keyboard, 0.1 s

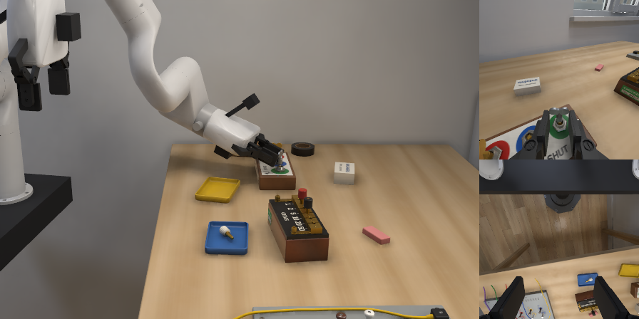R -283 222 900, 0 100 0, 15 0 99, 89. L 73 452 1311, 86 35 -36, -39 2 -92, 27. Camera 520, 1 34 94, 100 -2 0

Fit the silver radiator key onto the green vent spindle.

L> f2 s1 x7
